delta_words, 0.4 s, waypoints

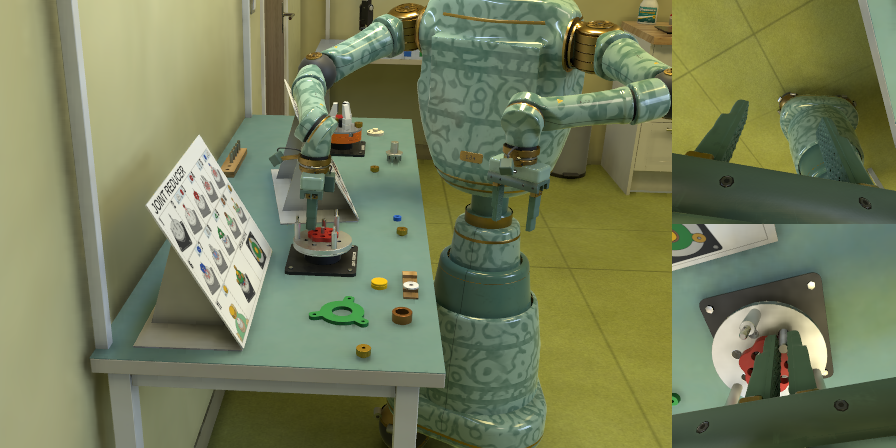R -43 637 1583, -5 100 1, 5 -1 100, 9. L 361 573 1456, 0 100 0, -73 0 68, 66. Base. Camera 1538, 1 37 93, 100 -2 0

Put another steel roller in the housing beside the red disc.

R down 2 away 1 tipaway 0 open 15 L right 0 B500500500
